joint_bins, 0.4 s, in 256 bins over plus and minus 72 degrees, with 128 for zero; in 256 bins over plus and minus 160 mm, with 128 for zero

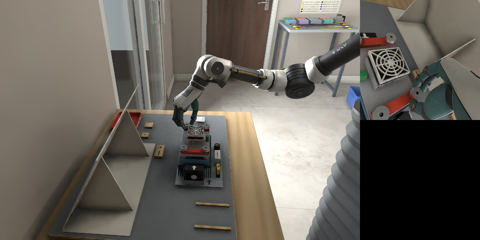R joints 23 32 84 45 -74 -24, 534 -405 954, -1 0 -100, 94 35 -1, 21, tips 16 28 124, 24 64 125, 6 64 124, -10 42 56, -21 41 51. Torso joints 454. Base. Camera 703 396 1466, -15 -84 -52, -98 19 -2

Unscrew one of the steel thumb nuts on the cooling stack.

124 108 134 60 124 207 53 128 128 128 128 128 128 128 128 128 128 128 128 128 128 128 128 128 128 128
